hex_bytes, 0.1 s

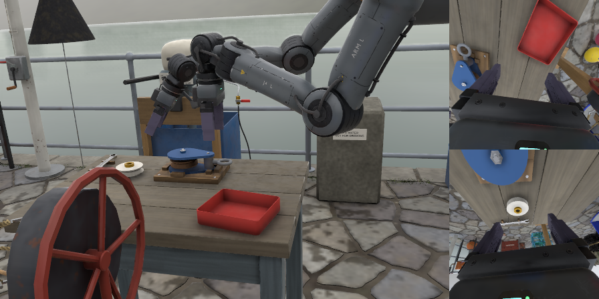R -242 335 1329, -50 86 4, -9 -1 -100, 94. L -45 292 1085, 0 100 0, -21 0 -98, 94. Base. Camera 507, -2 30 95, 100 6 0

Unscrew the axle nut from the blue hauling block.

84E7A47F98868B4A20000800800800800800800000800800800
